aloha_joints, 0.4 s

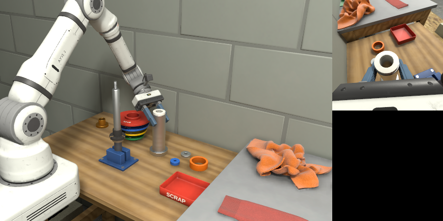R joints -2 39 108 -53 69 -34, 525 -147 138, -23 -75 -61, -96 29 0, 49. Torso joints 402. Camera -396 -773 643, 77 50 -38, 55 -83 2
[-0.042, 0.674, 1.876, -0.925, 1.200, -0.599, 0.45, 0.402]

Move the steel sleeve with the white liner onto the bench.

[-0.041, 0.674, 1.878, -0.926, 1.199, -0.597, 0.73, 0.402]
